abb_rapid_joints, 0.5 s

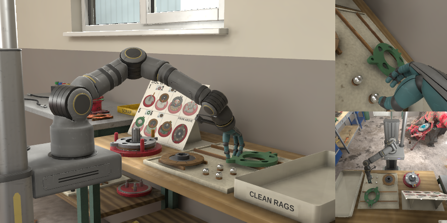R joints -11 62 -64 95 -77 -61 86, 526 -233 77, 1 0 -100, 100 5 1, 30, tips 12 18 104, 20 60 105, 5 60 105. Torso joints 570. Base. Camera -529 -1175 460, 63 76 -17, 77 -63 0
MoveAbsJ [-10.5,62.2,-64.3,94.8,-76.5,-61.2,85.8], vmax, fine, tool0;
g_MoveTo 29.6;
Set_thumb [12.3,18.3,104.1];
Set_index [20.4,60.4,105.3];
Set_middle [5.2,60.5,104.8];
Set_torso [570.2];
Set_base [0.0,0.0,0.0];

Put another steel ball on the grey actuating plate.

MoveAbsJ [-9.5,63.9,-62.8,94.1,-75.2,-60.3,85.0], vmax, fine, tool0;
g_MoveTo 29.9;
Set_thumb [12.6,18.5,104.2];
Set_middle [5.2,60.6,104.8];
Set_base [0.1,0.0,0.0];
